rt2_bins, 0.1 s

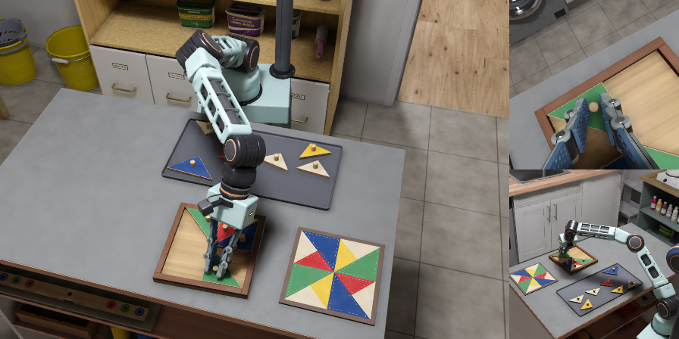R 766 21 46, 44 -20 -87, -41 -91 0, 19. Camera 1375 163 1074, -66 -6 -75, -8 100 -1

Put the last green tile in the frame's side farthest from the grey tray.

0 128 128 128 128 128 128 206
